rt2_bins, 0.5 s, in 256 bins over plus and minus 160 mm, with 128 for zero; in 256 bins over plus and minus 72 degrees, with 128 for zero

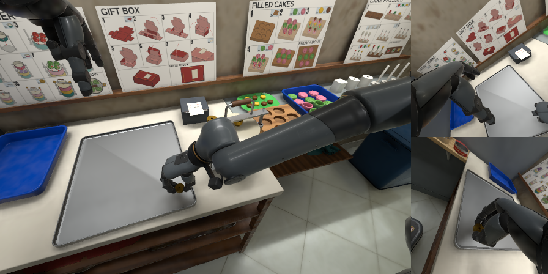R 406 32 57, 1 0 -100, 20 98 0, 18, tips 16 30 123, 25 63 124, 6 65 124, -13 41 61. L 469 163 377, 0 0 -100, -97 -23 0, 96, tips 17 12 122, 29 -106 123, 6 -107 125, -13 -40 66. Base. Head -7 43. Camera 133 -10 512, 72 -9 -69, -12 -99 0

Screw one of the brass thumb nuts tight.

0 138 75 206 128 129 124 249 129 134 124 128 125 127 128 123 126 128 128 126 128 128 128 128 128 128 0 128 128 128 128 128 128 128 128 128 128 128 128 128 128 128 128 128
